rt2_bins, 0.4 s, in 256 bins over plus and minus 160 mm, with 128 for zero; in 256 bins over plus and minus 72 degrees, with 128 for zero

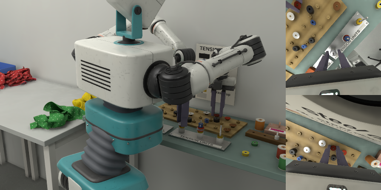R 524 -44 29, 0 0 -100, 45 -89 0, 24. L 295 -47 56, -1 0 -100, -46 -89 0, 37. Base. Camera -616 -873 585, 62 72 -33, 76 -65 0

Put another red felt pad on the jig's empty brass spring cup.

0 128 128 132 128 128 128 219 128 128 128 128 128 128 189 128 128 128
